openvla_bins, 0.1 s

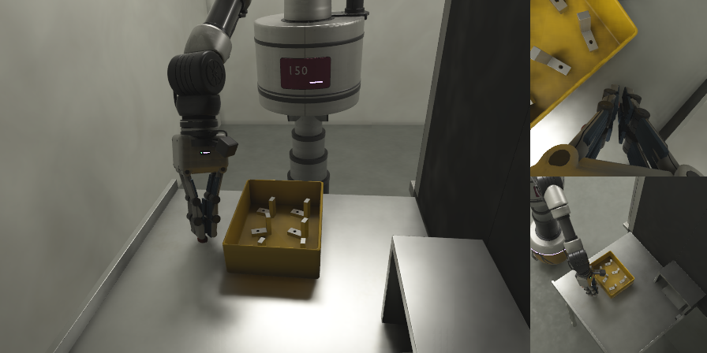R -109 85 661, 2 99 15, -89 8 -44, 7. Camera 433, -6 -87 -50

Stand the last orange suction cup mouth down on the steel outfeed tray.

128 128 128 128 128 128 37
